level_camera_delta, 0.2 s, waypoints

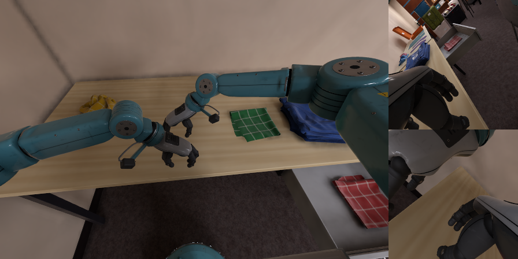R -56 427 346, 0 100 0, -100 0 -10, 42, tips 15 18 124, 21 75 125, 4 76 125. L -44 428 230, 0 100 -1, -99 0 -10, 41, tips 15 -19 125, 21 -75 125, 4 -75 125. Base. Head -6 49. Camera 1330, 0 75 66, 100 0 0

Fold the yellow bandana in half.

R501500499500500500499t500501500i500500500m500500500 L501500499500500500501t500500500i500500500m500500500 B524531500
